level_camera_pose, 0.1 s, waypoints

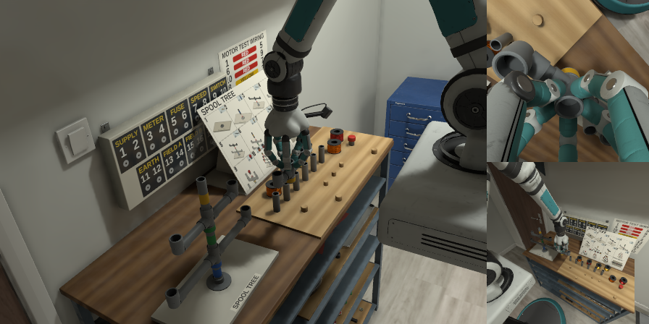R 58 555 940, 0 100 1, -70 1 -71, 20, tips 0 -17 146, 17 -6 146, 11 16 146, -11 15 146, -17 -6 146. Base. Camera 767, -5 50 86, 100 10 0
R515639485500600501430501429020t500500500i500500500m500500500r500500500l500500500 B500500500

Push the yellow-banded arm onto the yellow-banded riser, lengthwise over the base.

R503616467500600500429500430006t500518490i476508484m485478484r514478483l524508484
